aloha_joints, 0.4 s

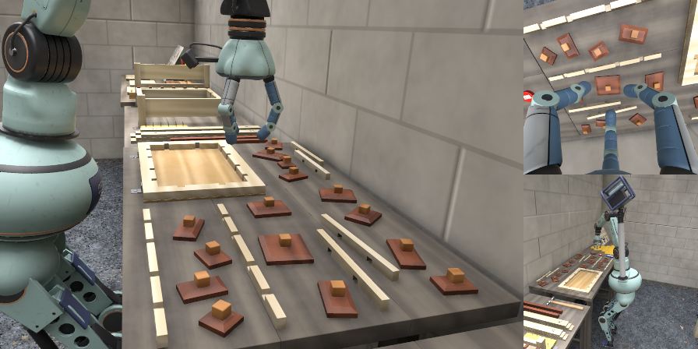R joints 47 20 98 7 57 -100, 331 -357 223, 0 0 -100, 66 75 0, 51, tips 0 -41 147, 26 15 147, -26 15 147. Torso joints 270. Base. Camera 154 -1062 388, 27 91 -32, 96 -27 4
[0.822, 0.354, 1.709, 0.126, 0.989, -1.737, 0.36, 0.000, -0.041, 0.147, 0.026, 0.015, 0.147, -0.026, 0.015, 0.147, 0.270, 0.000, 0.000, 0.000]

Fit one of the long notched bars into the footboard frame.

[0.827, 0.410, 1.709, 0.133, 0.934, -1.539, 0.20, 0.000, -0.027, 0.145, 0.014, 0.008, 0.143, -0.014, 0.008, 0.143, 0.270, 0.000, 0.000, 0.000]
